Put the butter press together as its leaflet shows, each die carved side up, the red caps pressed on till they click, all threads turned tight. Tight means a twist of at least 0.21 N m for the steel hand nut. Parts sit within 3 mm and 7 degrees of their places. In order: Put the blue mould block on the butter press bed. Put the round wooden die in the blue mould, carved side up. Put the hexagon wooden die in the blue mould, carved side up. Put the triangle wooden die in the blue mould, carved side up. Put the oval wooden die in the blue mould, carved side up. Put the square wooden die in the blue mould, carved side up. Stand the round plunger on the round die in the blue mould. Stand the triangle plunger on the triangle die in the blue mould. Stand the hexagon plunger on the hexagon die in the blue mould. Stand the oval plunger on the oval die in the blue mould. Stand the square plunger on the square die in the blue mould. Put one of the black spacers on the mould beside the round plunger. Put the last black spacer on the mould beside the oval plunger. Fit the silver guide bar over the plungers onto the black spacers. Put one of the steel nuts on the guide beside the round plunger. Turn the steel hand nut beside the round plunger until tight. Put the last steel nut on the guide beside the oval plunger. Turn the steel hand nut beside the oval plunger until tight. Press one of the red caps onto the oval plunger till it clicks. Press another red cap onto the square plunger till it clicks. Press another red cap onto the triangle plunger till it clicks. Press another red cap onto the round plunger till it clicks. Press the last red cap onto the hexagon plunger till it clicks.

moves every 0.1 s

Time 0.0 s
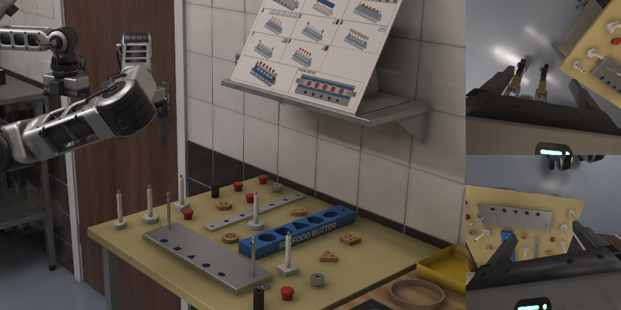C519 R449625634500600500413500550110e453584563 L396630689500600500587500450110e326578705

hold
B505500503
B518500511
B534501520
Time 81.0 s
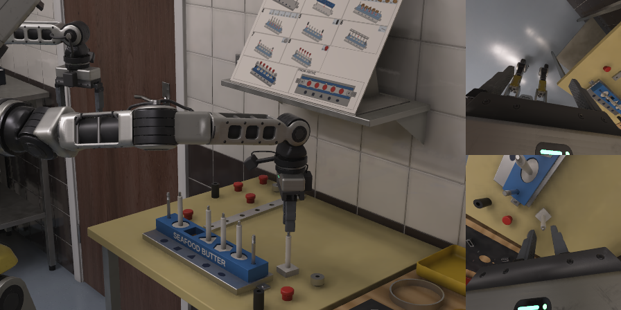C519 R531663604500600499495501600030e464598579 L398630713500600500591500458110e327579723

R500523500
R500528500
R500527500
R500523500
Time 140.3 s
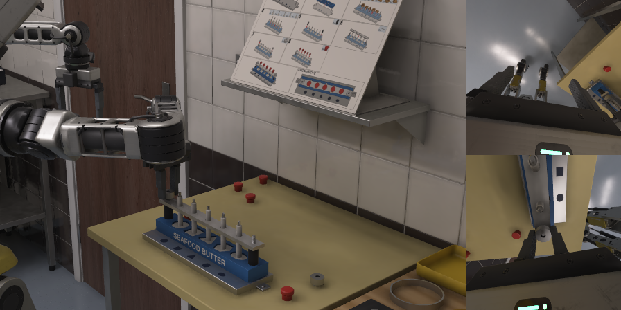C519 R461664653500600500425500434029e466605581 L398631713500600500591500458110e327579723

R500500500500551500500
R500500500500532500500
hold
R500500500500502500500
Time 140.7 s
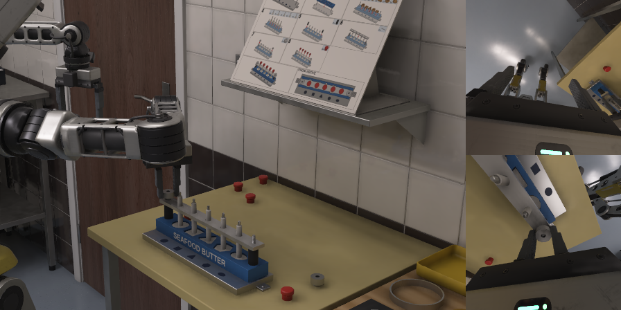C519 R461664653500600500406500467029e466605581 L398630713500600500591500458110e327579723

hold
hold
R500500500500500500510
R500500500500500500508
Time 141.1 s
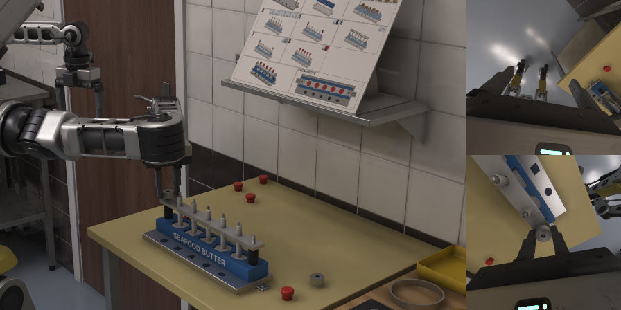C519 R461664653500600500405500468038e466605581 L398630713500600500591500458110e327579723

hold
hold
R500500500500496500500
R500500500500477500500
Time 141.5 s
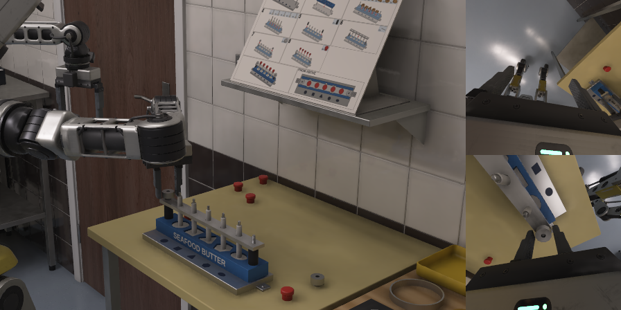C519 R461664653500600500408500461037e466605581 L398630713500600500591500458110e327579723

R500500500500457500500
R500500500500447500500
R500500500500445500500
R500499501500445500500
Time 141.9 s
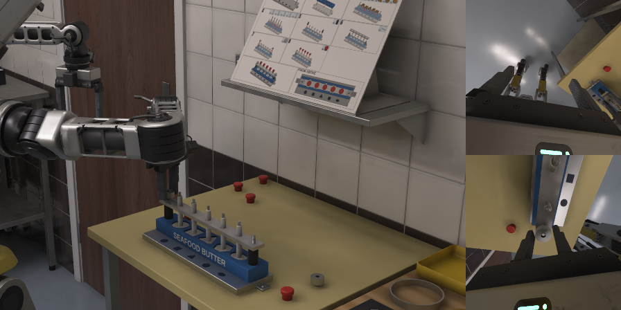C519 R461664653500600500453500412037e466605581 L398630713500600500591500458110e327579723

R500499501500445500500
R500500500500445500500
R500501500500446500500
R500500500500446500500
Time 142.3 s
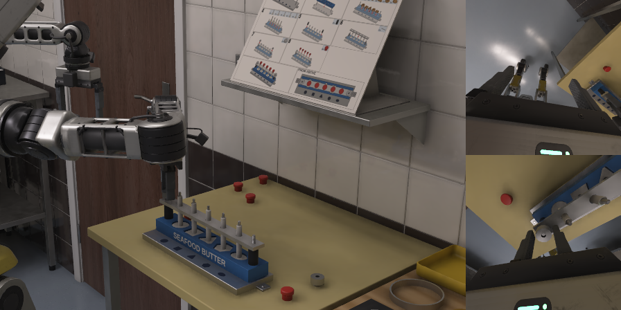C519 R461664653500600500532500405037e467605581 L398630713500600500591500458110e327579723

R500500500500445500500e501504499
R500500500501445500500
R500500500501445500500
R500500499500445499500
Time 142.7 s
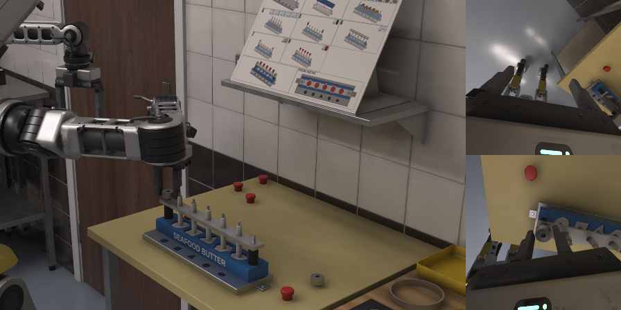C519 R461664653500600500595500469037e467606581 L398631713500600500591500458110e327578723

R500500500500446499500
R500500500500446500500
R500500500500445500500
R500500500500445500500
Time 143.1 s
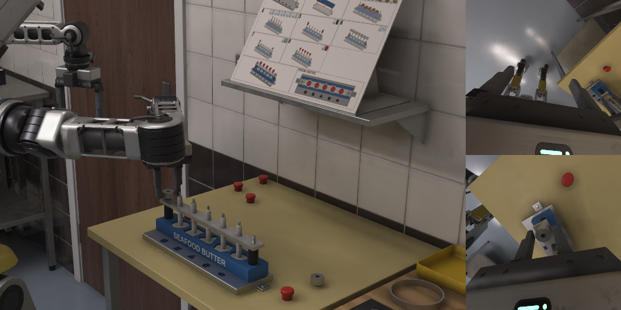C519 R461664653500600500587500549037e467606581 L398630713500600500591500458110e327578723

R500500500500445500500
R500500500500445500500
R500500500500446500500
R500500500500446500500
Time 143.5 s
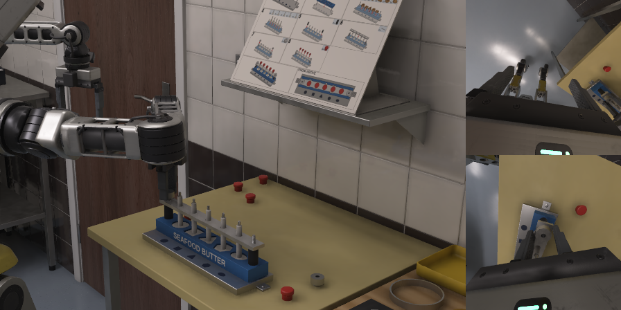C519 R461664653500600500534500594037e466605581 L398630713500600500591500458110e327578723

R500500500500445499500
R500500500500445499500
R500500500499445500500
R500500500499445500500
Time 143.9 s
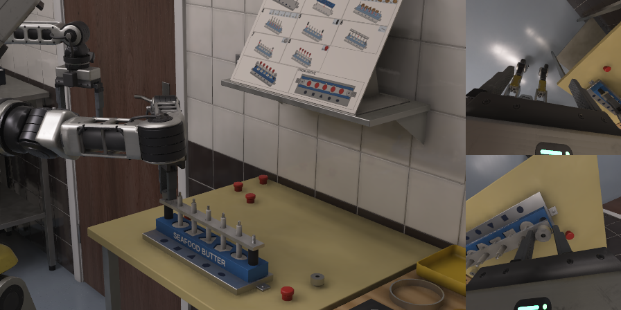C519 R461664653500600500445500583037e467605581 L398630713500600500591500458110e327578723

R500500500500446500500e500503500
R500500500500446500500
R500500500500449500500
R500500500500468500500
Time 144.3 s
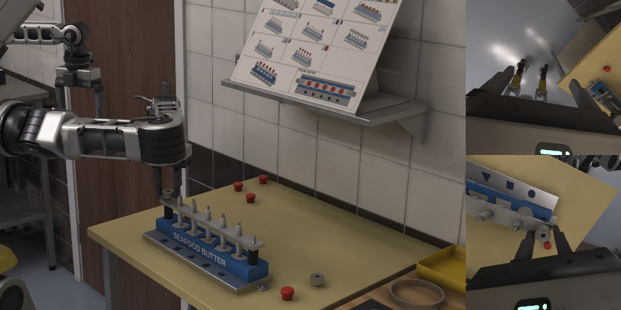C519 R461664653500600500403500523037e467606581 L398630713500600500591500458110e327579723

R500500500500488500500
hold
R500500500500501500463
hold
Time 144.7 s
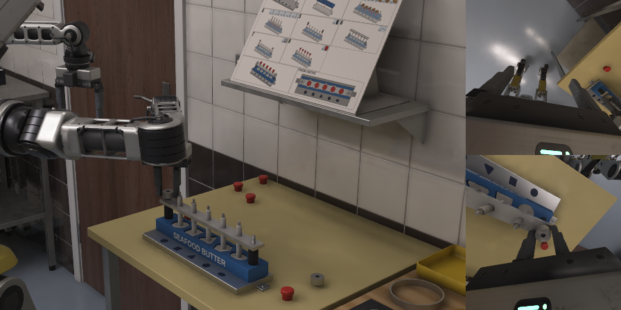C519 R461664653500600500402500519029e467606581 L398630713500600500591500458110e327579723

hold
hold
R500500500500503500500
R500500500500522500500
